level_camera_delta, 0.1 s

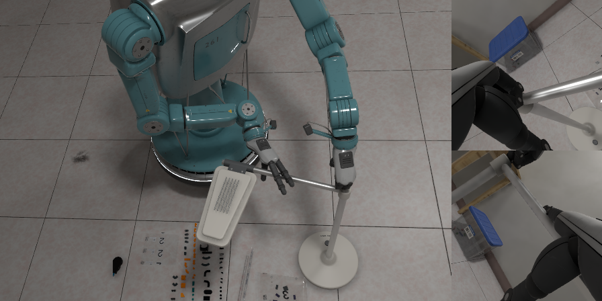R 10 1168 629, 3 78 -63, 40 -58 -71, 96, tips 15 -12 123, 31 149 89, 4 151 105. L 190 1107 588, -1 99 12, -15 -12 98, 39, tips 15 12 123, 20 -41 64, 6 -41 64. Camera 1665, -9 84 54, 99 11 0

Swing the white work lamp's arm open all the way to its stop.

R496517494504500507500t500500500i500487516m500506492 L502524509507500503501t500500500i500500500m500500504
